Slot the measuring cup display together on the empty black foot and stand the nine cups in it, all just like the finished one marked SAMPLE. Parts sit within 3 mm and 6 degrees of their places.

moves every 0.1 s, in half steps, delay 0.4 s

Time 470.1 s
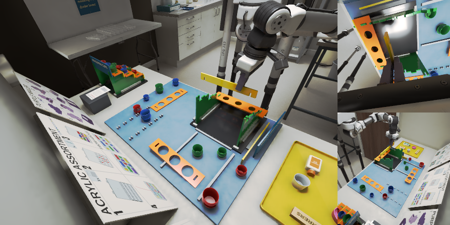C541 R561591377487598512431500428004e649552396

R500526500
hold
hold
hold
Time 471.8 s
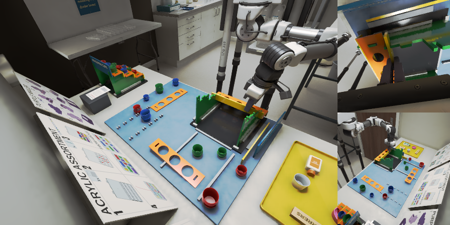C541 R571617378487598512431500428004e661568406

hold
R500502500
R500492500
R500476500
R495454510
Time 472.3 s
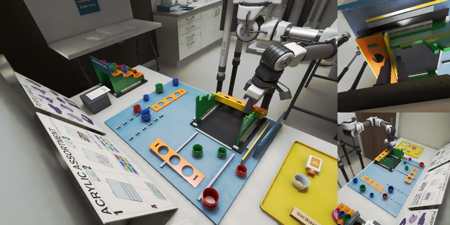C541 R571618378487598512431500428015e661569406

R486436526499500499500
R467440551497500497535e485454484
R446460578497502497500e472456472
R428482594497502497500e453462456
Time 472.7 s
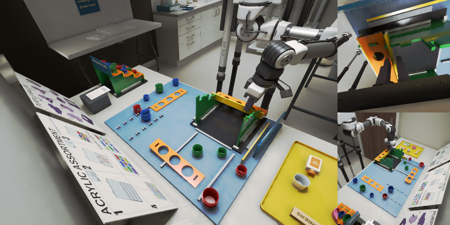C541 R571614378487598512431500428015e661568406

R418498597497502497500e435470443
R411510593496502496500e410470430
R405514585496502496500e387468424
R399512577496502496500e368470425
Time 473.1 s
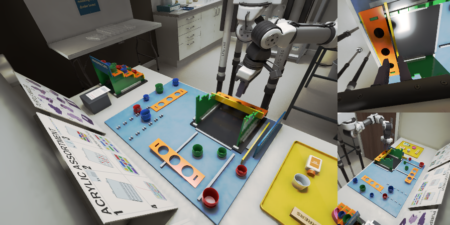C541 R563604391489599510430500428028e658560403

R394512571497502497500e351470435
R388512560497502497500e340472447
R384514550496502496500e336476461
R379514541496502496500e337482477
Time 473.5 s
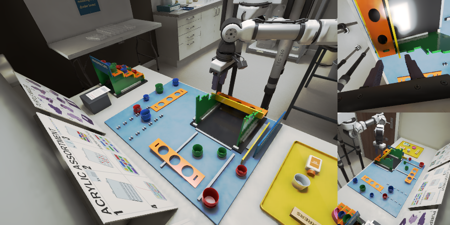C541 R544606409493600507429500429050e640553389

R378514534497502497500e343492493
R376518523496502498500e354502505
R376526514496502498500e365510514
R388542507496502498500e383520519
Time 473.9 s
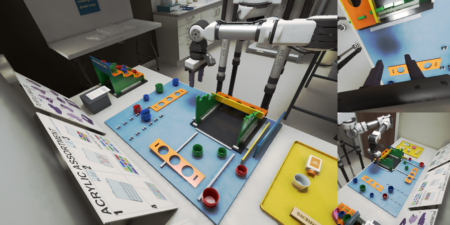C541 R521608421497600504428501430050e607547378

R406558500496502498500e408528518
R438564497
R470556497
R492538497
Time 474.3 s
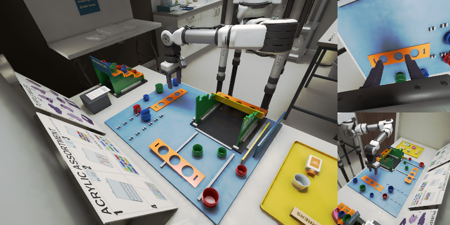C541 R495613426500600502427501431050e576547378

hold
R500504497
hold
hold
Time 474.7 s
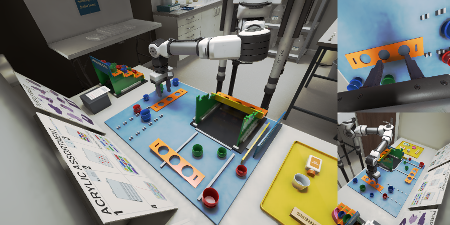C541 R485625426501600500427501432050e562553381

R500516500
R501532501
R500546503e493516501
R500548503e493516501
R500538500e491520502
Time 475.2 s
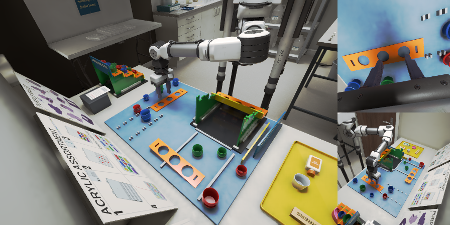C541 R485626425500600500427500432050e562554381

R500526500e497514500
R500512500e500506500
hold
hold
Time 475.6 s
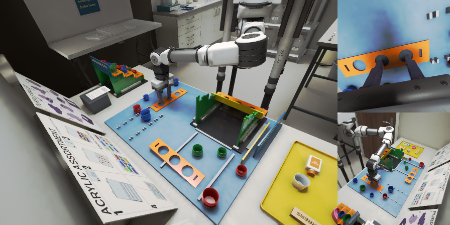C541 R485634426500600500427500432050e561557381

R500502500500500500460
R500502500500500500460
R500502500500500500460
hold
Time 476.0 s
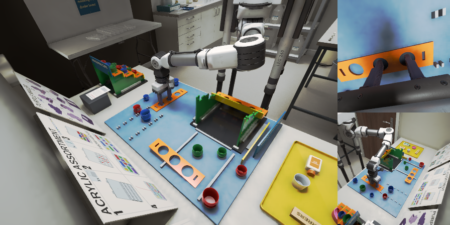C541 R485637426500600500427500432050e560559381

hold
R500502500500500500462
hold
hold
R500500500
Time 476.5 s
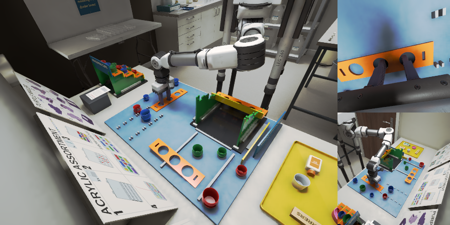C541 R485637426500600500427500432031e560559381

R500486500
R501470499
R511450501500506500500
R521444503499510499500
R515460502
hold
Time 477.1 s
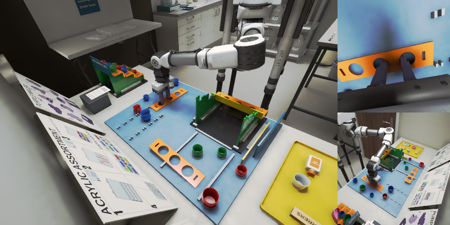C541 R485635426500600500427500432030e561559381

hold
R500500500
R503496500
R508482500501504501500e507488499
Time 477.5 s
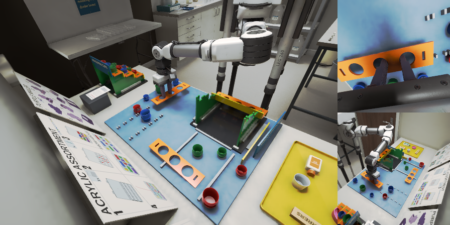C541 R488626426501600499424500435030e564554380

R520468501501510501500e519480497
R554456503500526500500e547472490
R588454505500542500500e576476486
R611456498500552500500e601480484
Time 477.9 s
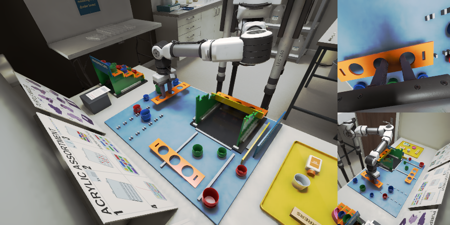C541 R488626426501600500424500435030e564554380

R617462489501558499500e617486487
R616466477501562499500e626492494
R610468466500564497500e632500500
R602470455500564497500e634510509
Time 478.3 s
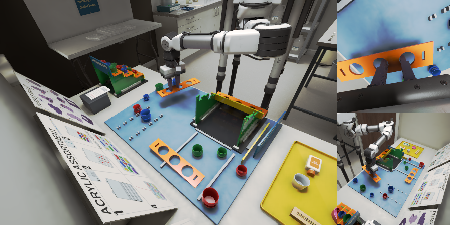C541 R501617427500600500412500453030e573549378

R595468444501562499500e633516520
R589468431501562499500e633520529
R582468421500562500500e621526536
R576470408499562499500e607532539
